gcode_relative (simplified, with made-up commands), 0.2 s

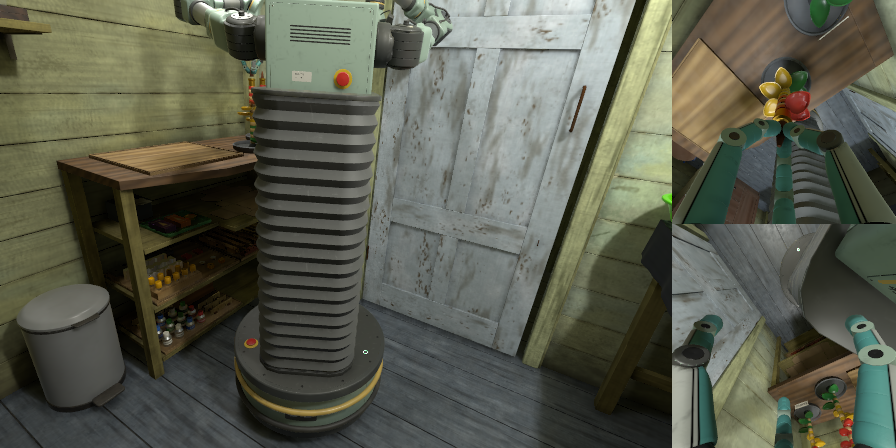R 239 -138 1171, 0 0 -100, 0 100 0, 142, tips 0 -82 147, 71 41 147, -71 41 147. L 518 326 1126, -1 3 -100, 79 -61 -3, 6, tips 0 7 147, 11 -6 146, -11 -6 146. Base. Camera -1017 -82 1117, 92 1 -39, 4 -100 6

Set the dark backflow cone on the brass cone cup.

T2 G91 G1 X-0.2 Y-0.1 Z-4.9 A0.0 B0.0 C0.0 S0.0
T2 M100 (index) -1.1 -1.1 -1.2
